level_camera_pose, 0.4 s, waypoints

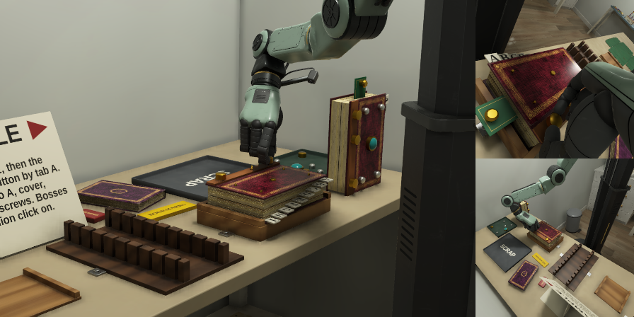R 67 444 1643, 0 100 1, -25 1 -97, 10, tips 22 34 129, 24 74 130, 8 53 90, -14 48 79. Base. Camera 535, 0 26 97, 100 -1 0
R517611661500600501475501403010t500500500i500500500m500500500r500500500 B500500500

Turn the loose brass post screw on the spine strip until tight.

R517611661500600500446500416000t500506499i501495498m500500497r500500498
